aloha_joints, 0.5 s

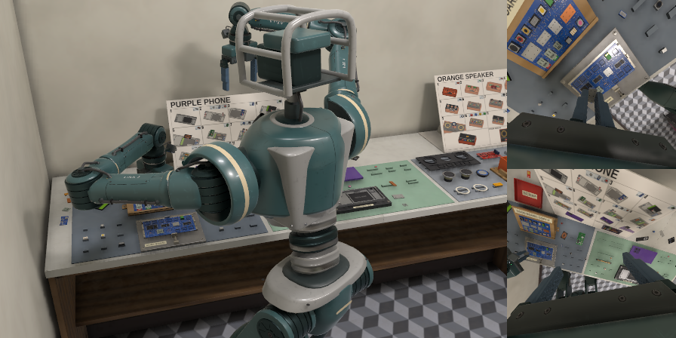R joints 138 43 -116 90 -56 99 -138, 447 -239 377, 0 0 -100, 0 -100 0, 110. L joints 79 33 -85 103 81 -92 -16, 438 111 103, 0 1 -100, -100 -8 0, 14. Torso joints 386. Base. Camera -716 888 953, 61 -63 -48, -71 -70 1
[1.377, 0.583, -1.479, 1.805, 1.412, -1.602, -0.277, 0.12, 2.405, 0.743, -2.028, 1.578, -0.985, 1.721, -2.403, 1.00, 0.386, 0.000, 0.000, 0.000]

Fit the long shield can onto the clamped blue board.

[1.324, 0.573, -1.533, 1.815, 1.352, -1.535, -0.616, 0.10, 2.405, 0.743, -2.028, 1.578, -0.985, 1.721, -2.403, 1.00, 0.386, 0.000, 0.000, 0.000]
